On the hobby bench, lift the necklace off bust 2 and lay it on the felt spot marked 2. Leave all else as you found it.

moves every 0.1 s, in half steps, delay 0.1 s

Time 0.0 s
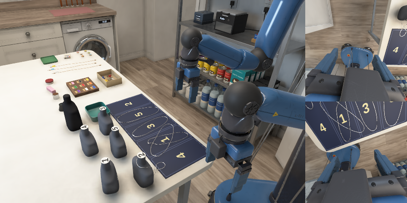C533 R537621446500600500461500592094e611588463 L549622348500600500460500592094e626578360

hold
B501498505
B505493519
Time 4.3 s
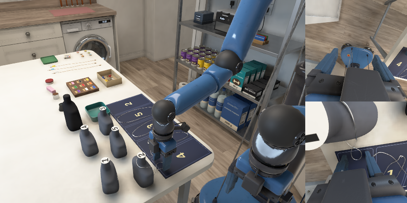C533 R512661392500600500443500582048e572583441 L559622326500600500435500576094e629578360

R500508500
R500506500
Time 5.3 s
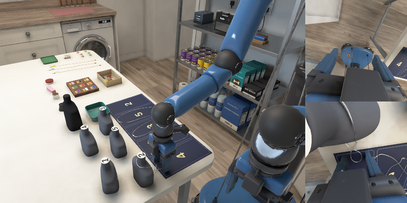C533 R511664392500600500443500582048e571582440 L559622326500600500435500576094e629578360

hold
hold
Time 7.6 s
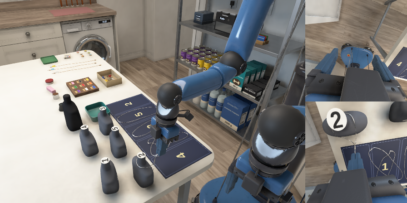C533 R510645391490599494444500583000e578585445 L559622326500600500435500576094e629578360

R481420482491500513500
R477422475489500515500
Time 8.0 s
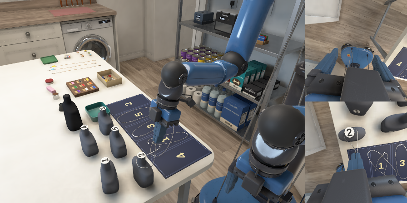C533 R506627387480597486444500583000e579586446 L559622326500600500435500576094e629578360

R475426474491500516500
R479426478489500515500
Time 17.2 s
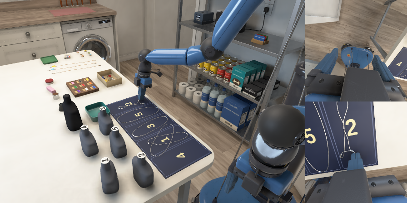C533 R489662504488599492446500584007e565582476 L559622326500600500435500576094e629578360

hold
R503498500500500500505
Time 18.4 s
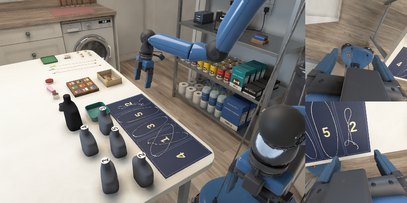C533 R491638505487599492446499584094e570584475 L559622326500600500435500576094e629578360

R501484501
hold
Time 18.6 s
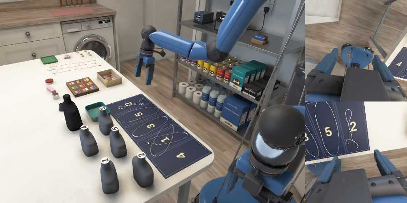C533 R491634506486599492446500584094e571584475 L559622326500600500435500576094e629578360

hold
hold
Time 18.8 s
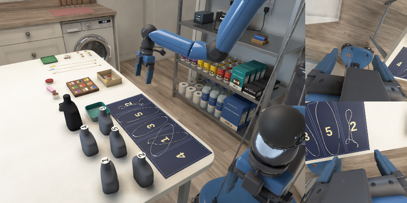C533 R491633506486599492446500584094e570584475 L559622326500600500435500576094e629578360

hold
hold
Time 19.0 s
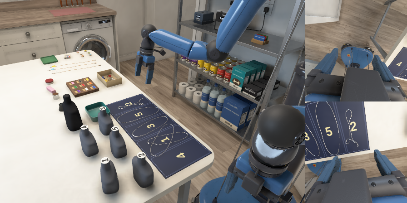C533 R491634506487599492446500584094e570584475 L559622326500600500435500576094e629578360

hold
hold
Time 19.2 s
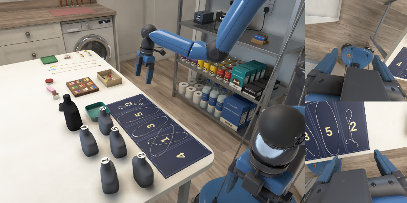C533 R491634506487599492446500584094e570584475 L559622326500600500435500576094e629578360

hold
hold
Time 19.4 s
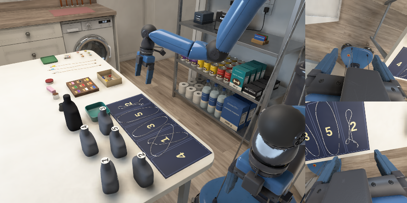C533 R491634506487599492446500584094e570584475 L559622326500600500435500576094e629578360

done
